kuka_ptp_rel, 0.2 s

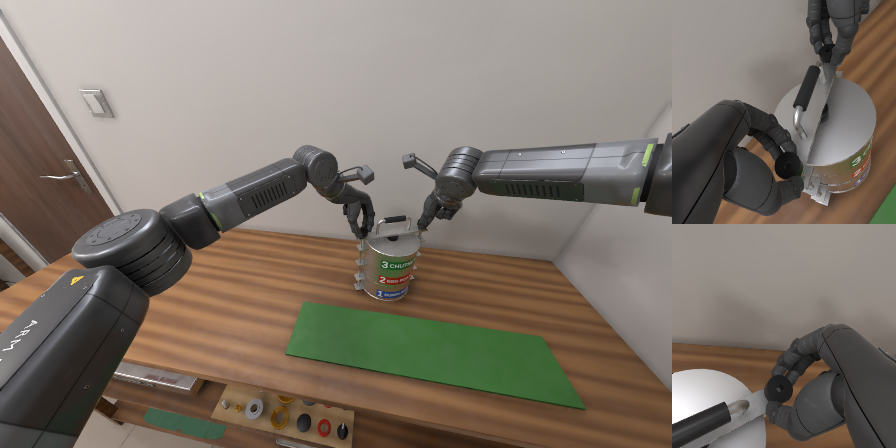R joints -48 147 46 87 84 -55 95, 629 -246 219, 14 19 -97, 81 -59 0, 22, tips 14 28 124, 24 66 125, 6 65 125, -10 40 59, -21 40 53. L joints 99 11 -81 64 90 -62 22, 592 -74 219, -16 -19 -97, -81 59 1, 22, tips 16 -29 124, 24 -65 125, 6 -66 125, -9 -41 58, -21 -40 53. Torso joints 261. Base. Head -1 29. Camera 118 -2 551, 84 -1 -55, -1 -100 0

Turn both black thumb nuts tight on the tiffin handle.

R: PTP_REL {A1 -7.52, A2 -0.13, A3 12.54, A4 -2.06, A5 -7.58, A6 -16.27, A7 11.06}
R: GRIP(8.3)
R: SET_thumb({thumb_x -0.2, thumb_y -7.4, thumb_z 2.4})
R: SET_index({index_x 0.3, index_y 3.2, index_z 0.9})
R: SET_middle({middle_x -0.4, middle_y 3.3, middle_z 1.0})
R: SET_little({little_x -0.4, little_y 1.0, little_z -1.4})
L: PTP_REL {A1 -1.22, A2 -3.63, A3 3.97, A4 -9.94, A5 7.71, A6 -5.07, A7 -20.62}
L: GRIP(7.7)
L: SET_thumb({thumb_x -0.1, thumb_y 3.9, thumb_z 1.1})
L: SET_index({index_x -0.2, index_y -1.2, index_z 0.5})
L: SET_middle({middle_x 0.0, middle_y -1.2, middle_z 0.6})
L: SET_ring({ring_x -0.4, ring_y -0.5, ring_z -1.1})
L: SET_little({little_x -0.3, little_y -0.7, little_z -1.3})
